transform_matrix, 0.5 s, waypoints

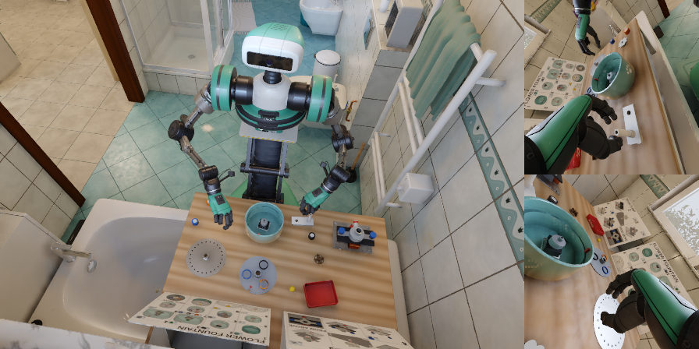R 504 -130 101, 34 -4 -94, 68 71 21, 32, tips 15 23 125, 24 71 126, 6 71 126, -10 41 66, -21 40 59. L 385 236 96, 20 10 -98, -44 90 0, 32, tips 15 -23 124, 24 -70 125, 6 -70 125, -10 -40 66, -21 -39 59. Base. Camera 1046 75 1220, -59 -6 -81, -14 99 3
right matrix: -0.654 0.677 0.338 0.504 0.708 0.705 -0.044 -0.130 -0.268 0.211 -0.940 0.101; gripper: 0.032; thumb: 0.015 0.023 0.125; index: 0.024 0.071 0.126; middle: 0.006 0.071 0.126; ring: -0.010 0.041 0.066; little: -0.021 0.040 0.059
left matrix: -0.878 -0.437 0.196 0.385 -0.427 0.899 0.097 0.236 -0.219 0.002 -0.976 0.096; gripper: 0.032; thumb: 0.015 -0.023 0.124; index: 0.024 -0.070 0.125; middle: 0.006 -0.070 0.125; ring: -0.010 -0.040 0.066; little: -0.021 -0.039 0.059
base: 0.000 0.000 0.000

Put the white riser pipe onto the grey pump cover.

right matrix: -0.654 0.677 0.338 0.504 0.708 0.705 -0.044 -0.130 -0.268 0.210 -0.940 0.101; index: 0.024 0.070 0.126; little: -0.022 0.040 0.059
left matrix: -0.886 -0.437 0.155 0.395 -0.431 0.899 0.076 0.239 -0.172 0.001 -0.985 0.062
